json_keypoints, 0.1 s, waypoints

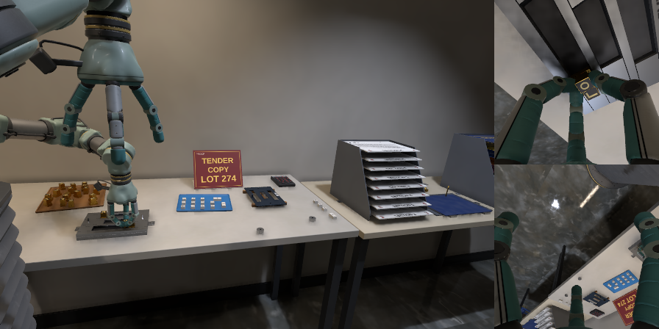R 421 -166 411, 0 0 -100, 0 100 0, 142, tips 0 -82 147, 71 41 147, -71 41 147. L 433 266 42, 2 7 -100, 17 98 8, 10, tips 0 25 149, 6 -4 145, -6 -4 145. Base. Camera 415 -653 519, 42 86 -29, 90 -43 6
{"right": {"points": [420.8, -166.0, 531.0, 420.6, -247.1, 411.0, 420.5, -85.0, 410.9], "thumb": [0.0, -81.8, 146.7], "index": [70.7, 40.8, 146.7], "middle": [-70.7, 40.8, 146.7]}, "left": {"points": [431.5, 257.5, 161.6, 436.0, 281.4, 43.1, 430.9, 251.5, 40.7], "thumb": [0.0, 25.1, 148.9], "index": [6.2, -3.9, 144.7], "middle": [-6.0, -4.0, 144.6]}, "base": [0.0, 0.0, 0.000]}

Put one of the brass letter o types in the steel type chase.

{"right": {"points": [420.5, -166.0, 531.0, 420.4, -247.0, 411.0, 420.3, -84.9, 411.1]}, "left": {"points": [431.9, 256.8, 158.6, 435.7, 275.4, 39.7, 432.3, 255.8, 38.2], "thumb": [0.0, 0.0, 137.7], "index": [-4.0, 12.5, 133.5], "middle": [4.6, 11.9, 134.0]}, "base": [0.0, 0.1, -0.001]}
